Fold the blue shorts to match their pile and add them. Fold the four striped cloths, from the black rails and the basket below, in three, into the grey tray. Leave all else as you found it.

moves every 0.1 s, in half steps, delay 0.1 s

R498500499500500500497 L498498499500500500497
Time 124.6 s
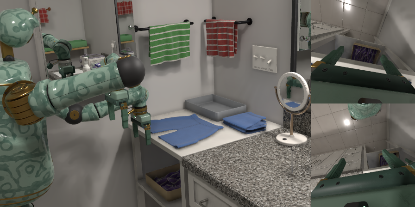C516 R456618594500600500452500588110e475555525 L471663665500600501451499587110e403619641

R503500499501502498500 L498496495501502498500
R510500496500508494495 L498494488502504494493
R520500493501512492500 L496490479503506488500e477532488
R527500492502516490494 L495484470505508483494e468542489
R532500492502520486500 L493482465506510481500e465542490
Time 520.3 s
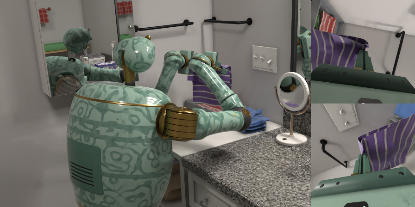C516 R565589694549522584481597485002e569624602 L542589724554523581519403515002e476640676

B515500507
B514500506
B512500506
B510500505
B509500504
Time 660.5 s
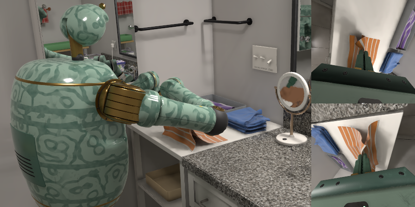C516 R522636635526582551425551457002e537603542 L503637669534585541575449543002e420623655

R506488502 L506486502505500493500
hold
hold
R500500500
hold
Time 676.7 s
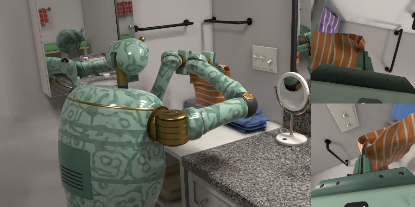C516 R562588686551523583481597485002e571605586 L539588716555523580519403515002e473639670

B519500510
B518500509
B517500509
B515500508
B514500507
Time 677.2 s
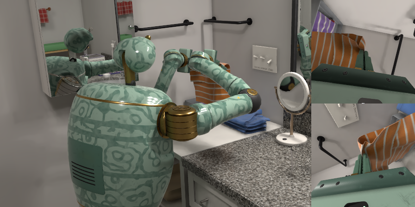C516 R565588698548523585481597484002e577605598 L540588727552523582518403515002e476639678

B513500507
B511500506
B510500505
B508500504
B506500503
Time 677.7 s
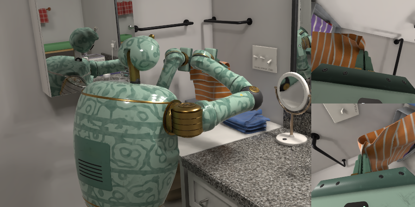C516 R566588706546523586482597484002e581605606 L541588735550523584518403516002e478639684

B504500502
hold
hold
hold
hold
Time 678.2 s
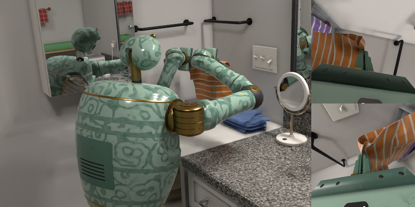C516 R566588708545523586482597484002e582605608 L541588736549523584518403516002e478639686

hold
hold
hold
hold
hold
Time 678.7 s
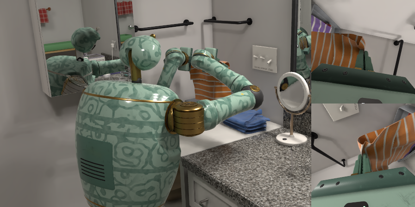C516 R566588708545523586482597484002e582605608 L541588736549523584518403516002e478639686

hold
hold
hold
hold
hold
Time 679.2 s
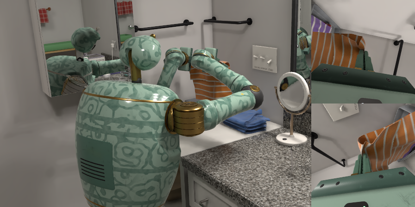C516 R566588708545523586482597484002e582605608 L541588736549523584518403516002e478639686

hold
hold
R498500504501502498500 L500500506
R498502510501506498500 L503502514503502499500
R495504517503510497500 L503502523503504497500
R493506521504512495500 L506504528504504495500
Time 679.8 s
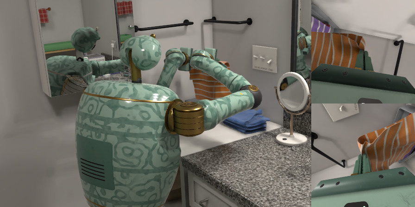C516 R566588709548522585482597485002e581605610 L542588739550522584518403515002e477639687

R493508523502512494500 L504504532506504496500
R492508525503514497500 L505506535505506498500
R490508528503512497500 L504506536503508497500
R490508528502510496500 L504508538503508497500
R489508526502510496500 L502508536503508497500
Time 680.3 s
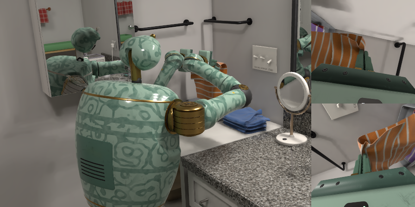C516 R564591717558518579484598490002e573606618 L543590749555517582516402511002e471639693

R488510523503510499500 L500510532501508498500
R490516520499506502500 L496516524500508500500
R490522513498504504500 L494522515498506504500
R493522506498504504500 L495522507
R495518502 L497518503498502504500
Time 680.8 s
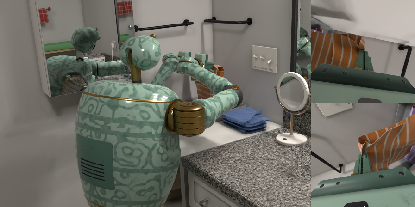C516 R562595722563518575483598490002e566607624 L543595756560518578517402510002e464639697

R496510498499500502500 L499510502
R498502499
hold
hold
hold
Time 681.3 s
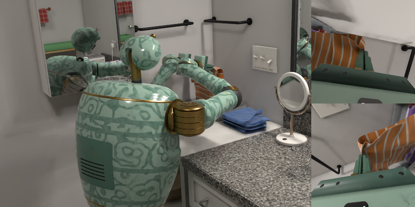C516 R561597723563520575482598490002e565609625 L543597756560519577518402510002e463640697

R499498497
L499498497
hold
hold
hold
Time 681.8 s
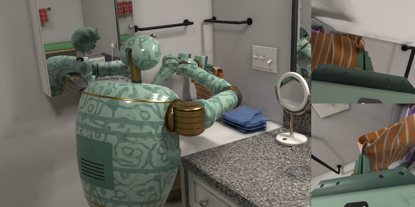C516 R561597723563520575482598490002e565609624 L542597756560519577518402510002e463640697

hold
hold
R498506499 L498506499
R500516500499500502500 L498516499499500502500
R504522502 L502520501
R507520503499500502500 L507522503499500502500
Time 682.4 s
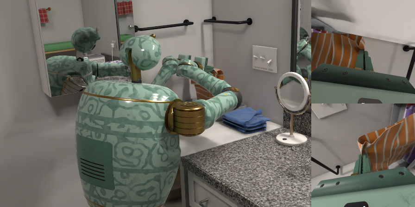C516 R562600723563520575481598490002e565610624 L542600756560520577519402510002e463641697

R518520508499500502500e506498496 L518522510
R527518513497500501500 L527518513499500502500
R530518517498500504500 L531518515498500504500
R528520516498500504500 L529520514498500504500
R525522513498500504500 L525522513498500504500
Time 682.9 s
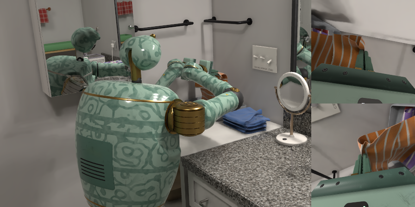C516 R567605726563523574479597488002e566610624 L548605760560522577521403512002e464640696

R523524512498500504500 L524524510497500503500
R523524512498500504500 L524524510498500504500
R523524512498498504500 L523524512498500504500
R523526512497498503500 L523526512498500504500
R523526512497500503500 L524524510498500504500
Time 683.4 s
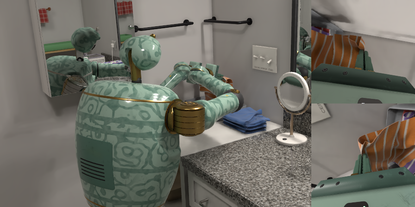C516 R575613730562527574475596486002e566612623 L556613764558526577525404514002e467637696

R521524513498500504500 L523522512498500504500
R522524514498500504500 L523524512497500503500
R523524512498500504500 L524526510497500503500
R523524512498500504500 L524524510498500504500
R521524511498500504500 L521524511498500504500
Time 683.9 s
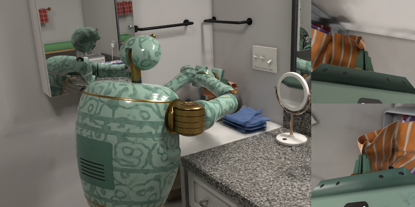C516 R582620734561531573472595484002e565613624 L563620768557530576528406516002e472633695

R520522510498500504500 L520520510498502504500
R514516508498500504500 L517516507498502504500
R511510505 L511510505
L504506502
R501500498
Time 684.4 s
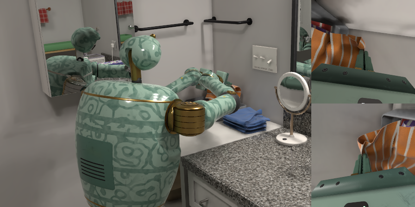C516 R586625737560533573469594483002e563614625 L567625770557533576531406517002e476628694

hold
hold
hold
hold
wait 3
R493502497497500503500 L493500495498500504500
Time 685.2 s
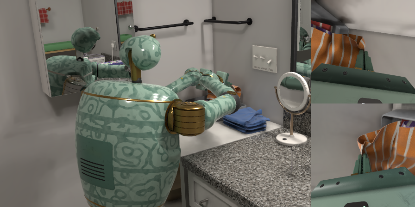C516 R586625736560533573469594483002e564614625 L567625770557533575531406517002e476628694

R488504493496500505500 L488504493497500507500
R481508488494500508500 L480508490494500508500
R478512486493500512500 L478512486493500512500
R474516485491500516500e505498498 L474516485491500516500
R474520485490500518500 L473520487490500518500
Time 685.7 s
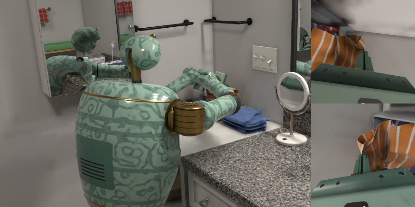C516 R582628734557541571462590478002e564615625 L563628768554541574538410521002e474630694

R474522485490500520500 L474524485490500520500
R474524485490500520500 L474524485490500520500
R476524486490500520500 L476524486490498520500
R476526486488500519500 L476524486490498520500
R475526487488498519500 L476526486490500520500
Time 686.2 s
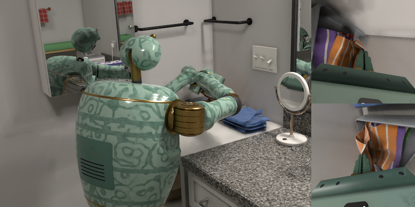C516 R575635730548557566446579471002e565616624 L556635764545556569553421530002e473633694

R475526487490500520500 L475526487488500519500
R478526486490500518500 L478526486489500517500
R478524486492500514500 L478526486491500516500
R478524486493500512500 L478526486494500515500
R478524486493500512500 L477524488493500512500
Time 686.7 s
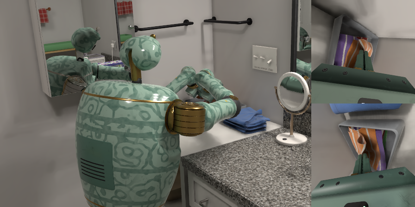C516 R569642727538570561435567464002e564618624 L550642760535569563565433536002e473635693

R478524486493500512500 L478522486493500512500
R481520488494500510500 L479518487495500511500
R484514491494500508500 L484514491496500509500
R488510493 L488512493
R493506495498500504500 L493506495497498503500
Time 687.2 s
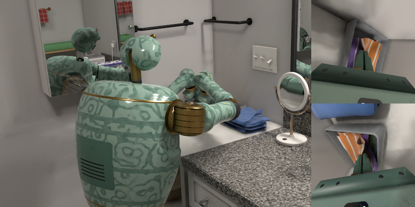C516 R564648724531576556429558460002e563621624 L545648758528575560571442539002e473638692

hold
L498496499500500500500
L498498499
hold
hold
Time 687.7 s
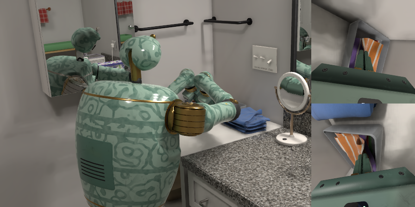C516 R563649724530577556428557460002e563621624 L544648757528576559571443540002e472638691

L499498497
R496500498 L495500496
R496502498 L493500495
R497502497 L493500495
R497502497 L492500494
R497502497 L492500494
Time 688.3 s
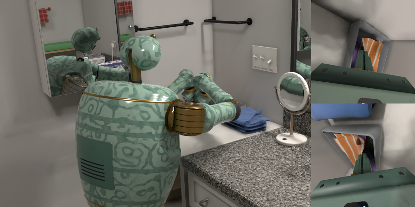C516 R563649723530577556428557460002e563622624 L543649756528576559571442540002e472640691

R496502498 L493500495
hold
hold
L498498499
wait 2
R500496500500500500510 L502496501500500500510
R502496501500500500512 L504496502500500500512
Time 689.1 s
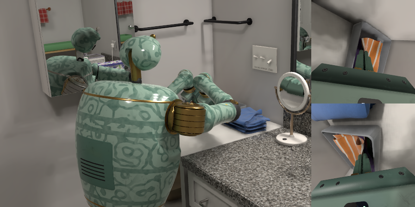C516 R562650723530577556428557460002e563622624 L542649756528576559571443540002e471641691

R504494502 L504494500
R504494500 L503494499
R501488498 L499488497
R496482494 L495482496
R492480492 L494480493
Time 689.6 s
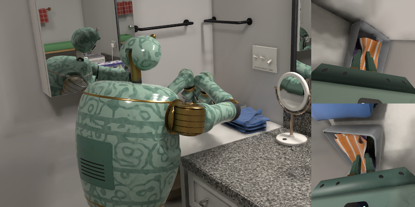C516 R563648724530577556428557460014e563621624 L543647756527576559571443540014e472640691

R492480492 L492480492
R494480493 L492480492
R494482493501500498500 L494480493
R495484496502500496500 L497484497502500496500
R501484498503500493504 L499484502505500493504
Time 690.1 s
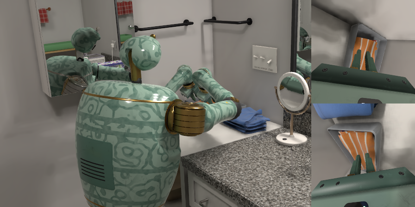C516 R561643722530577556429558460014e564620624 L541642754528576559571443540014e473639691

R502478501506498490500 L502482505506498490500
R504472502508498486503 L507476505508498486505
R504470500509498484500 L507472505510500482500
R504472500509498484500e509488495 L504474506509500484500
R504478502508500486500 L504478506507500488500
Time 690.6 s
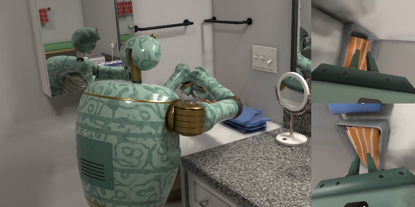C516 R562637722537570561436567463021e565618623 L542637756535568564564433537021e471641692

R502484501506500492500 L504484502504500491500
R500490500 L500492500502500494500
R500496500501500498500
hold
hold
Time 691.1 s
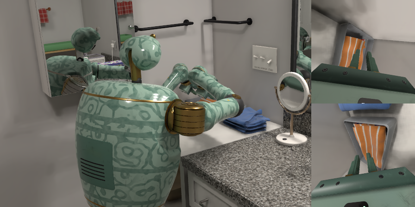C516 R563634723542564564441573466021e566617623 L543634757540563566559427534021e469642692

R498496495 L504502506500498500500
R499496493 L510504513503498499493
R499494491 L514508519504498500500
R500492489 L516512524504498500494
R501490487 L519516527504498500500
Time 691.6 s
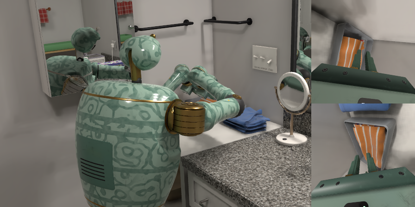C516 R563633721542564564441573466021e567617622 L545635759539562568558426534014e469640693

R499490487 L521518528504498500494
R499492487 L520520526505498498500
R499492487 L519522523505498498500
R501492487 L518524518
R500492489 L516524513
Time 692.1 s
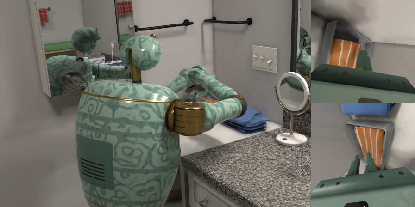C516 R563631718542564564441573466021e569617620 L550641767538559571557425532000e471635694

R499492491 L512520512
R499494493 L510516508
L507510503
R499498497 L504504502
L503504503
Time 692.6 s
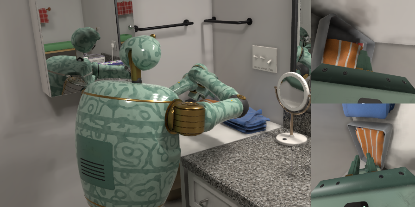C516 R563630716542564564441573466021e570617619 L554646770538559571557424532000e473632694

L505506504
L507506503
L509506504
L511504505
L511504505
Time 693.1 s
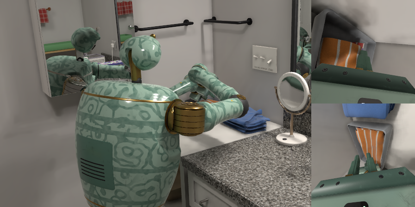C516 R563630716542564564441573466021e570617619 L555648772538559572557424532000e475630693

L509504504
L507502503
L507500503
L506498502
L503492499
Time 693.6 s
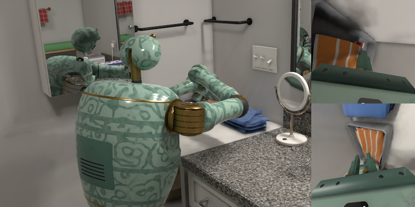C516 R563630716542564564441573466021e570617619 L558649773538559572557424532000e479624692

L499486497
L497478497
L495474496
L496472494
L497472492
